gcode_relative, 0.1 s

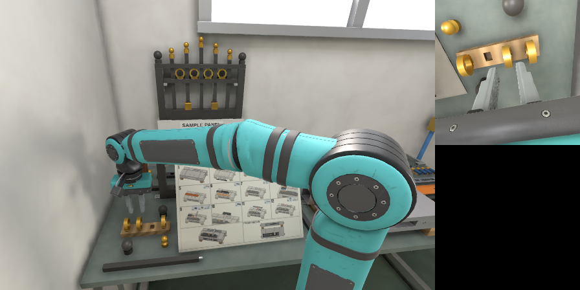R 537 277 106, 0 0 -100, 34 94 0, 25. Base. Camera -70 323 615, 78 -44 -44, -47 -88 3

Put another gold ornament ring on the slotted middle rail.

G91 G1 X-0.2 Y-0.2 Z-12.6 A0.0 B0.0 C0.0 S25.1
